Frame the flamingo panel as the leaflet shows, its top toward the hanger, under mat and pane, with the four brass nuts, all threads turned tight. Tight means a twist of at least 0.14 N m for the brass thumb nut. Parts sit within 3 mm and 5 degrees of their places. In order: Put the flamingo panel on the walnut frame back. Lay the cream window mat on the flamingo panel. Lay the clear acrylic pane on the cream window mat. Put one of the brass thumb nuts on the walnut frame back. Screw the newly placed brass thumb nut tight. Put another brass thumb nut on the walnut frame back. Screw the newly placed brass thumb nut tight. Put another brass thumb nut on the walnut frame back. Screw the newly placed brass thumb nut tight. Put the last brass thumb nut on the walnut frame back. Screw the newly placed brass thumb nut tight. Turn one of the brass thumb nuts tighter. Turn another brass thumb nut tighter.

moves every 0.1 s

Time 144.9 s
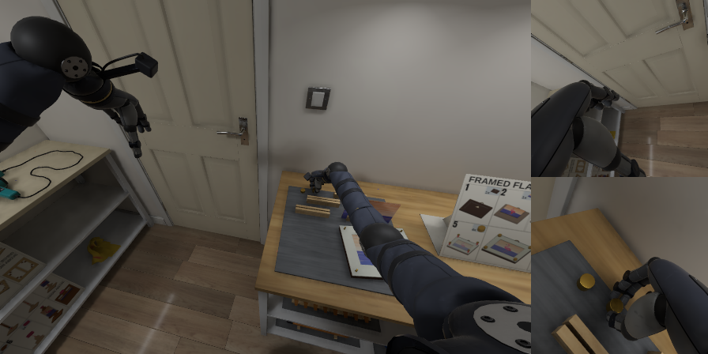C542 R558665414500600500485500599013t515532624i524561626m506560625r491540560l479539555e569607312 L426561353500600500529500404096t515512623i521394624m504394625r487393622l472396602e386550276

R500496500
R500489500r499501497l500501498
R502481493500495500500
R504476481500487500500
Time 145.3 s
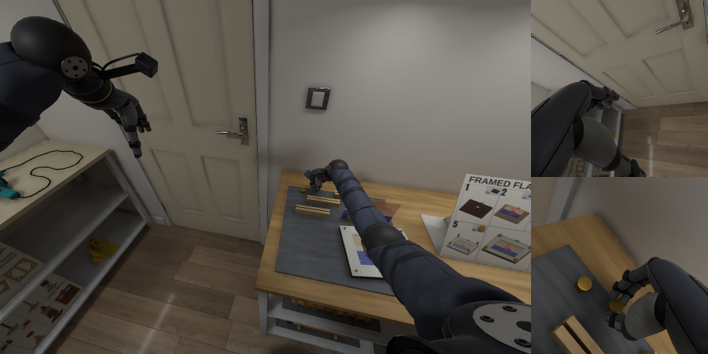C542 R558661413501600500483500598013t515532624i524561625m506560625r490541557l479540552e571608311 L426561353500600500529500404096t515512623i521394624m504394625r487393622l472396602e386550276

R506474467500478501500t501516495r500501499l500501499
R508474456499470501500
R509477451499466500500
R508483449499465500500r500502499l500501499
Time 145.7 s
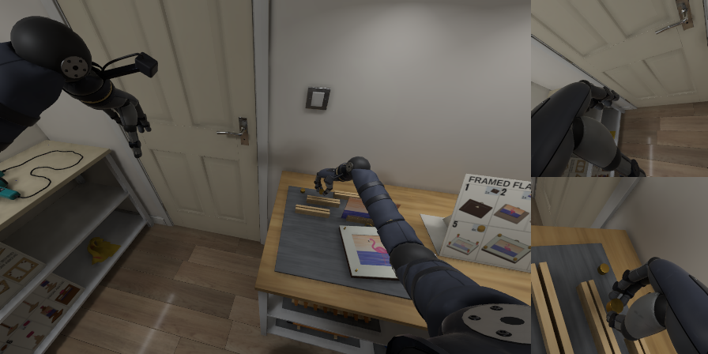C542 R561650397501600501446500584013t515532624i524560625m506560625r490541556l478541552e586611300 L426561353500600500529500404096t515512623i521394624m504394625r487393622l472396602e385550276

R508489449499464501500
R508493449499464501500
R509496449499464501500
R509499449499465501500
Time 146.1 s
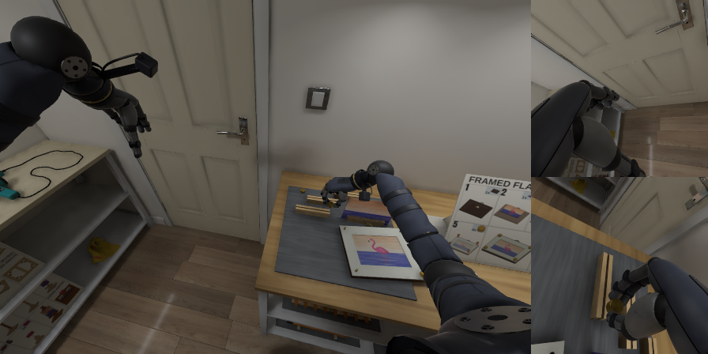C542 R565647375501600501411500545013t515532624i524560625m506560625r490543556l478542551e599610290 L426561353500600500529500404096t515512623i521394624m504394625r487393622l472396602e386550276

R509501450499465501500
R509501450499464500500
R509501449499464500500
R508502449499465500500
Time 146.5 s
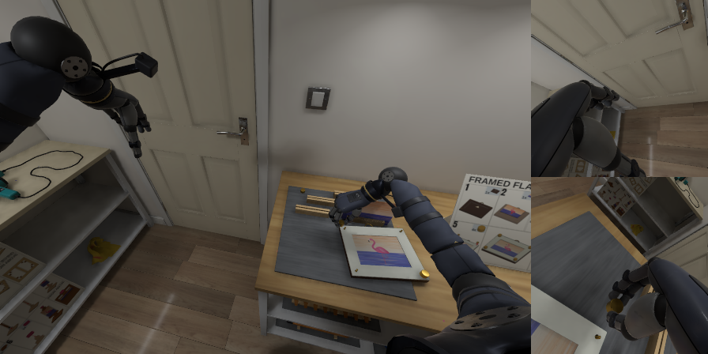C542 R568647353501600501400501494013t515532624i524560625m506560625r490543556l478542551e608608282 L426561353500600500529500404096t515512623i521394624m504394625r487393622l472396602e385550276

R508502449499465500500
R509502449499465500500
R509503451498466500500e525475488
R508504454498468500500e527468491
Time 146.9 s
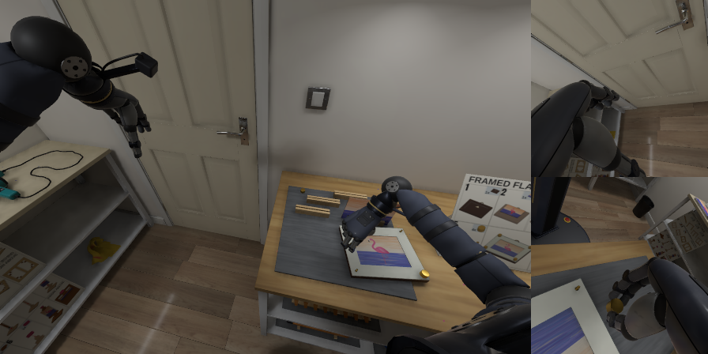C542 R572648332501600501416501446013t515532624i524560625m506560625r490543556l478542551e616601275 L426561353500600500529500404096t515512623i521394624m504394625r487393622l472396602e386550276

R507505463499474501500e517478492
R504507476499483501500e507492494
R502506488499492500500
R501503496499497500500
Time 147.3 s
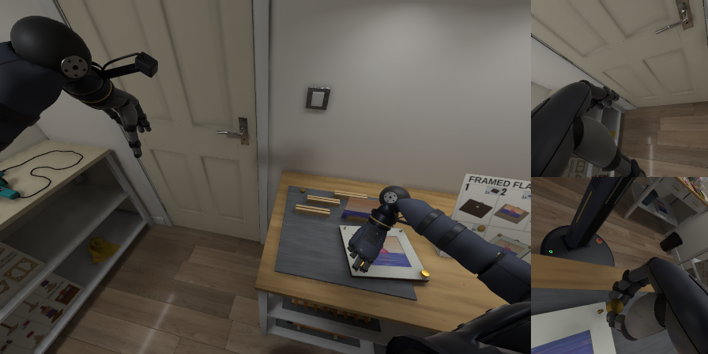C542 R574650320500600501433501425013t515532624i524560625m506560625r490543556l478542551e621595272 L426561353500600500529500404096t515512623i521394624m504394625r487393622l472396602e385550276

R500501499
hold
hold
R500506500
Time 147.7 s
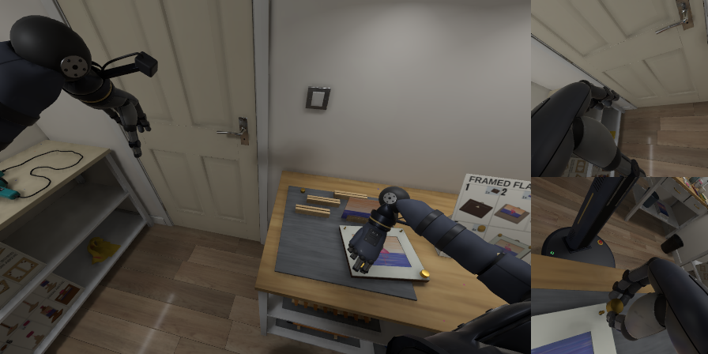C542 R574651320500600500434500425013t515532624i524560625m506560625r490543556l478542551e621595272 L426561353500600500529500404096t515512623i521394624m504394625r487393622l472396602e386550276

R501513501
R501515501
R501513500
R500509500
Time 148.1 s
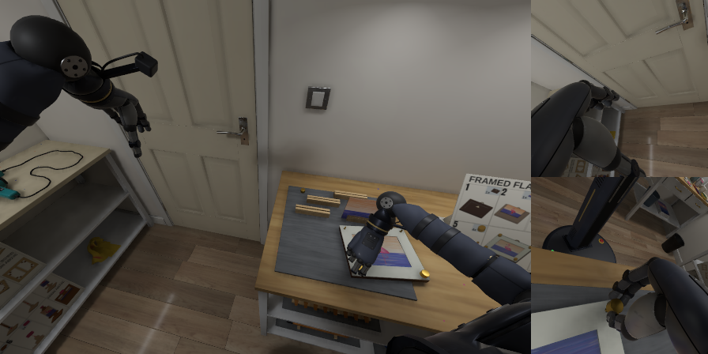C542 R574657320500600500434500425013t515532624i524560625m506560625r490543556l478542551e620598272 L426561353500600500529500404096t515512623i521394624m504394625r487393622l472396602e386550276

R500506500
R500505500
R500504500
R500502500
